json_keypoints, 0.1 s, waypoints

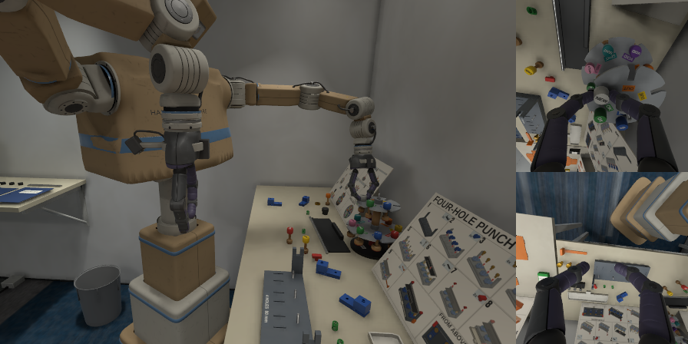R 347 -253 1097, 0 0 -100, -57 82 0, 38, tips 0 -27 146, 0 27 147. L 499 407 972, 15 -15 -98, 71 70 0, 18, tips 0 17 145, 0 -18 146. Base. Camera 681 -545 1291, -53 81 -26, 83 55 1
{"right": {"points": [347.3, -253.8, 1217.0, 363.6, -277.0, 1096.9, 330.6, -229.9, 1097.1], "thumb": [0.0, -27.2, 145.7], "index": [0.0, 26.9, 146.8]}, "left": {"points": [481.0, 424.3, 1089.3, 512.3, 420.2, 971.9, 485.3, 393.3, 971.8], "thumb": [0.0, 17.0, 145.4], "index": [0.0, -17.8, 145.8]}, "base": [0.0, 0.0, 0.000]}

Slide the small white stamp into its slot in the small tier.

{"right": {"points": [347.8, -253.9, 1216.8, 363.7, -277.3, 1096.7, 330.7, -230.1, 1097.0], "index": [0.0, 27.5, 146.8]}, "left": {"points": [480.9, 424.7, 1089.9, 507.9, 415.9, 972.6, 489.9, 398.3, 972.5], "thumb": [0.0, 18.0, 145.3], "index": [0.0, -18.8, 145.8]}, "base": [0.1, -0.1, -0.001]}
